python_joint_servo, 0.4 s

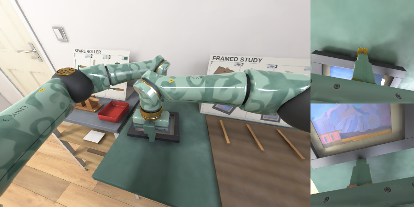R joints 127 -5 -100 83 -101 97 -130, 492 97 32, -1 0 -100, 10 -99 0, 0. L joints 120 16 -98 63 -116 108 17, 676 117 36, 2 1 -100, 9 -100 -1, 0. Torso joints 124. Base. Camera 260 23 368, 79 21 -58, 26 -97 0
right.servo_j([2.211, -0.090, -1.750, 1.451, -1.768, 1.693, -2.270])
right.gripper.move(0.000)
left.servo_j([2.090, 0.288, -1.707, 1.102, -2.016, 1.882, 0.291])
left.gripper.move(0.000)
torso.move(0.124)
base.move(0.000, 0.000, 0.000)

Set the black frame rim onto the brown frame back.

right.servo_j([2.206, -0.086, -1.754, 1.458, -1.776, 1.682, -2.270])
left.servo_j([2.082, 0.287, -1.707, 1.102, -2.013, 1.883, 0.299])
